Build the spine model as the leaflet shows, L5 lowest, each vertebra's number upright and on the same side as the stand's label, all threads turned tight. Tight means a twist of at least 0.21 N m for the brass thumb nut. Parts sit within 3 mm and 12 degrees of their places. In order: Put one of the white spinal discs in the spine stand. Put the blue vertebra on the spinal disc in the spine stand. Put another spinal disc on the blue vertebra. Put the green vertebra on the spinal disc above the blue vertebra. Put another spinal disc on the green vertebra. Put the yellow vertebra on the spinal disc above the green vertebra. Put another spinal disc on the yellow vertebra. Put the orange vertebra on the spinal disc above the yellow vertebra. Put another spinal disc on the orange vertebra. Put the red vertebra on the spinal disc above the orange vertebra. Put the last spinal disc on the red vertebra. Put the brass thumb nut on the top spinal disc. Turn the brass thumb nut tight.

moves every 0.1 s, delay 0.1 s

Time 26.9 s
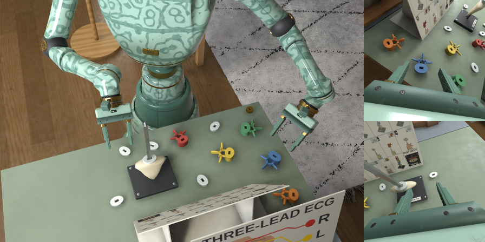C553 R443764423512573432402498481061e384734510 L582785436449573455434500575074e585730527

R446486480504512501500 L493526495
R449486476503513500500 L496517498
R452486474503513499500 L498510499
R458486475502511499500 L499504500
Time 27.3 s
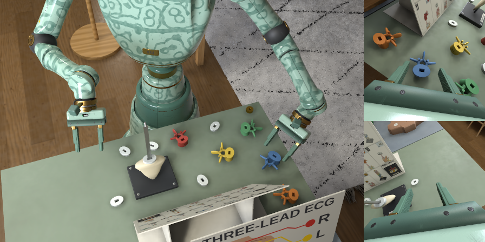C553 R421759413500576435400499498061e378729506 L580793434449573455434500575074e582734524

R466487478501507499500 L500502500
R475490482 L500501500
R482492486500501500500
R488494490
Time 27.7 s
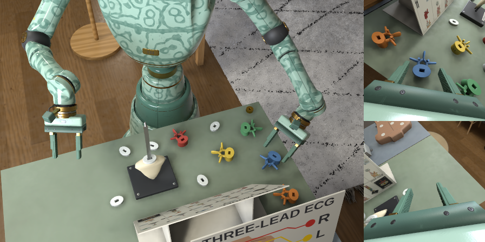C553 R409755405497577436400500505061e375724502 L580794434449574455434500575074e582734524

R493496494
R497498498
R499499500
R500499500
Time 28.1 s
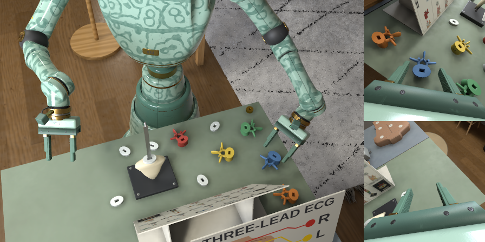C553 R407754404497577436400500505061e375723501 L580794434449574455433500575074e582734524

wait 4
L500500501
hold
hold
hold
L501503499500499500500
L502507499
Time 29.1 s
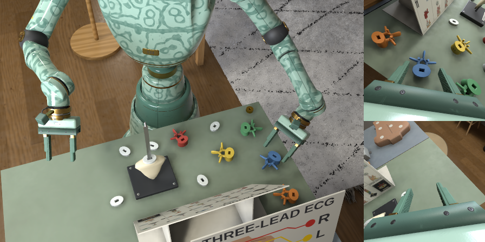C553 R408754404497577436400500505061e375723501 L580794434450574455433500574074e581734523

L501511499500499500500
L501514499500499500500
L500512499
L500509500500500500490
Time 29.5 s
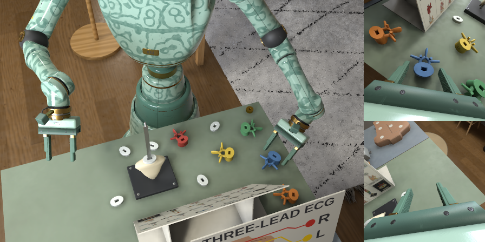C553 R408754404497577436400500505061e375723501 L580799433450573454432500573074e579735521

L500506501
L500504501
hold
L500500500
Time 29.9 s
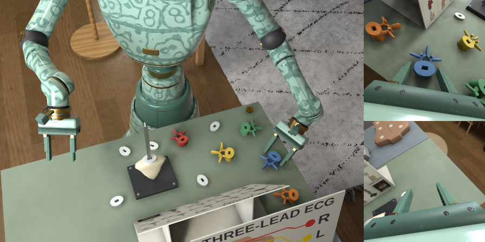C553 R408754404497577436400500505061e375723501 L580801434450573454432500574064e579736520

L500499500500500500460
L500499500500500500460
L500499500500500500490
L500500500500500500490
L500499500500500500490
L500494500
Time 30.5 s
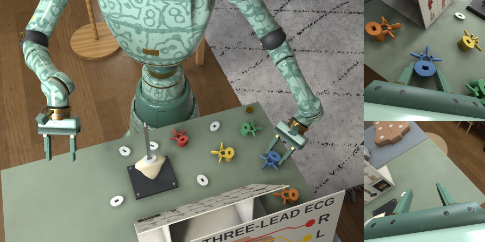C553 R408754404497577436400500505061e375723501 L580801434450574454432500574050e579736520

L501488501
L501484501e502497507
Re503502501 L500483501
L499489500
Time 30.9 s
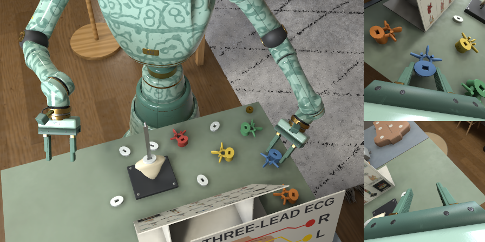C553 R408753404497577436400500505061e375723501 L580797434450574454432500574050e580735523

hold
hold
hold
L497490500
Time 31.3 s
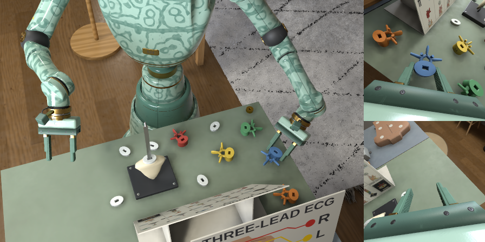C553 R408754404497577436400500505061e375723502 L580795434450574454432499574050e580734523

L493479498499501500500
L483469496496508499500
L474463494492517498500
L468462493487529496500
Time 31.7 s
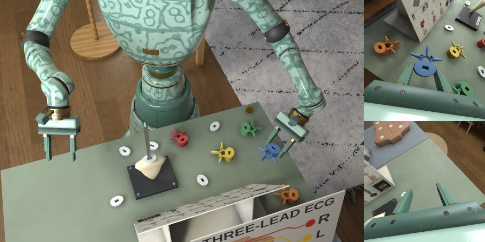C553 R408754404497577436400500505061e375723502 L574783432446572456441505581050e584732525

L466465493482540495500e508495480
L469470493479545494500e505496473
L473474494477545494500e503496471
L475477495475544494500e502496471
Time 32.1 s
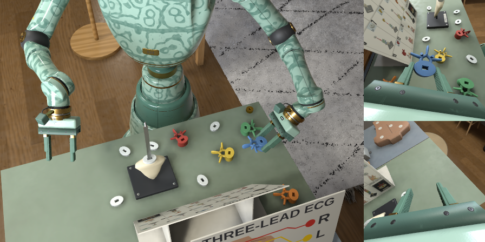C553 R408753404497577436400500505061e375723502 L560771429432568473497534594050e586730516

L475479495474544494500e500497471
L475479495474543493500e498497471
L475478494474542493500e496497472
L475479495473542493500e494497473
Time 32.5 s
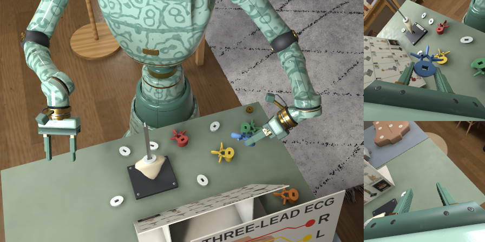C553 R408754404497577436400500505061e375723502 L551763428428569490547559565050e586729507

L475480495473541493500e493497473
L475480494473541492500e492498474
L475481494473541491500e490498474
L475481494473541491500e488498475
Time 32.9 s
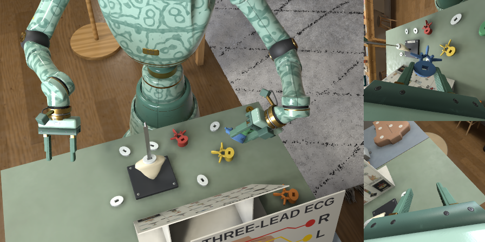C553 R408754404497577436400500505061e375723502 L540755426435576503576565500050e583728496

L475481494473541491500e487497476
L475481494474540490500e486497476
L475481494474540489500e484497476
L474481493474540487500
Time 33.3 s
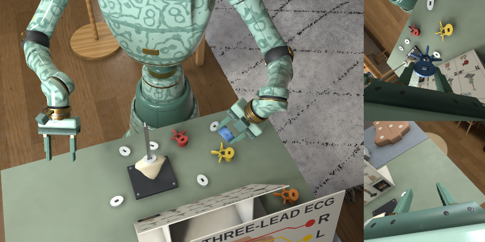C553 R408754404497577436400500505061e375723502 L528747423453588505559536428050e576727483

L474482493475540486500e489491476
L475482493476540484500e495484475
L475482493476540483500e497480474
L474482493477540482500e494479474
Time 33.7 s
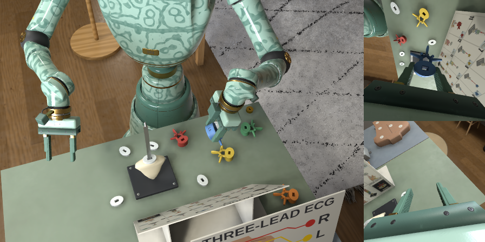C553 R408754404497577436400500505061e375723502 L517739420475596493510496401050e572721472

L474482493478539480500e489481474
L474482493479538478500e487479474
L473482493479538476500e486475473
L473481493480537473500e485467470
